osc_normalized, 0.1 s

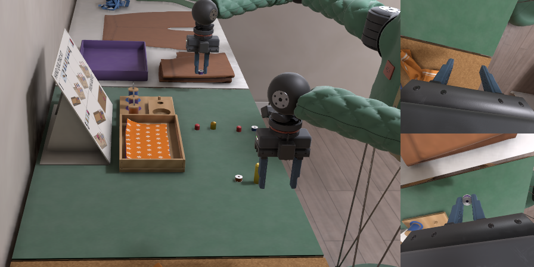R 598 -532 88, 0 0 -100, -99 12 0, 19. L 649 428 182, 0 0 -100, -99 11 0, 59. Camera 1134 1622 891, -22 -88 -43, -97 22 6

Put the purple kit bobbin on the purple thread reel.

[0.073, 0.040, 0.041, 0.000, 0.000, 0.000, 0.76, 0.000, 0.000, 0.000, 0.000, 0.000, 0.000, -0.07]
